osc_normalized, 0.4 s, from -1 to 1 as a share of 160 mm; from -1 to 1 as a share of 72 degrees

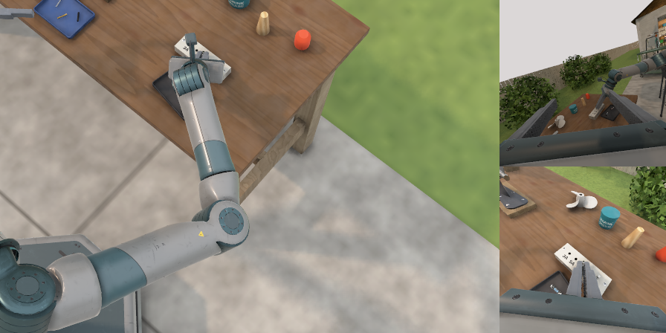R 782 -8 45, 55 38 -74, 57 -82 0, 5. L 565 302 305, 65 -75 -7, -75 -64 -17, 128. Camera 173 -609 1567, 28 19 -94, 64 -77 3

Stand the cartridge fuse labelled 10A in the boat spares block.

[0.005, -0.001, -0.002, 0.000, 0.000, 0.000, 0.68, 0.000, 0.000, 0.000, 0.000, 0.000, 0.000, -1.00]
